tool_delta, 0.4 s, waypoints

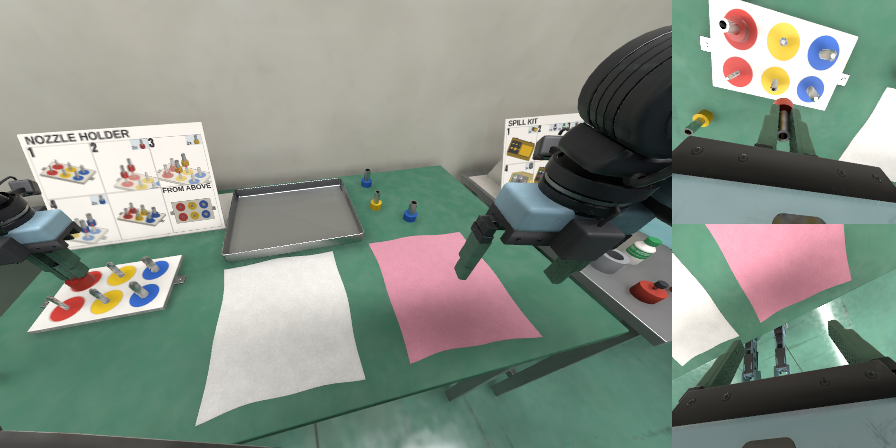R 229 246 175, 0 100 0, 100 0 -5, 110. L -487 345 243, 0 100 0, 98 0 22, 14. Base. Head 3 43. Camera 477, 0 68 73, 100 0 0

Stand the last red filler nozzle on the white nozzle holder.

R500500500 L509413509500500500486 B500500500
